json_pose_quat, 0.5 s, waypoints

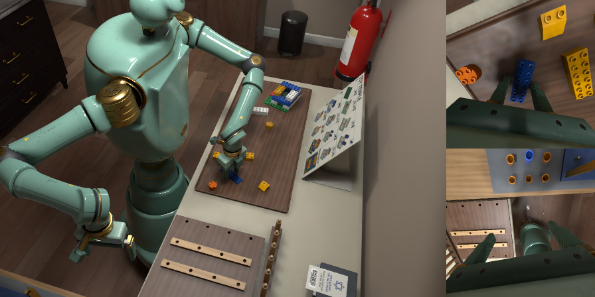R 158 -563 225, 0 0 -100, -99 -17 0, 110. L 351 -38 21, 1 1 -100, 53 85 2, 44. Base. Camera 546 -927 1091, -18 68 -72, 96 28 2
{"right": {"position": [0.158, -0.563, 0.225], "rotation": [0.001, -0.765, 0.644, -0.002], "gripper": 0.110}, "left": {"position": [0.351, -0.038, 0.021], "rotation": [0.003, 0.276, 0.961, 0.008], "gripper": 0.044}, "base": [0.000, 0.000, 0.000]}

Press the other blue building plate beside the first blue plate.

{"right": {"position": [0.158, -0.562, 0.225]}, "left": {"position": [0.351, -0.038, 0.020], "rotation": [0.004, 0.276, 0.961, 0.008], "gripper": 0.000}}
